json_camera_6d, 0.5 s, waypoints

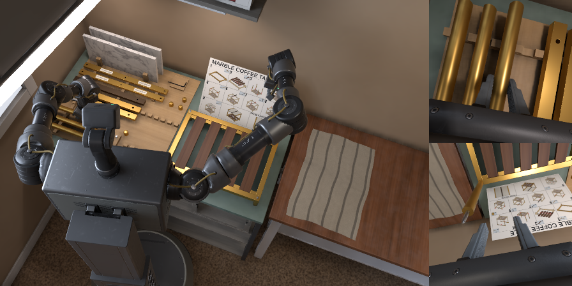R 255 -205 1780, -2 30 95, -95 -31 8, 46. L -662 -141 2095, -44 30 85, 35 -81 47, 25. Base. Camera 1849, 5 -49 -87
{"right": {"position": [0.255, -0.205, 1.780], "rotation": [-0.316, 0.903, -0.291, -0.949, -0.306, 0.080], "gripper": 0.046}, "left": {"position": [-0.662, -0.141, 2.095], "rotation": [-0.826, -0.507, -0.247, 0.353, -0.806, 0.474], "gripper": 0.025}, "base": [0.000, 0.000, 0.000]}

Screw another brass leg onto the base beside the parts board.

{"right": {"position": [0.151, -0.206, 1.790], "rotation": [0.405, 0.914, -0.020, -0.906, 0.398, -0.142], "gripper": 0.046}, "left": {"position": [-0.568, -0.150, 2.025], "rotation": [-0.906, -0.419, -0.056, 0.346, -0.811, 0.471], "gripper": 0.000}, "base": [0.000, 0.000, 0.000]}
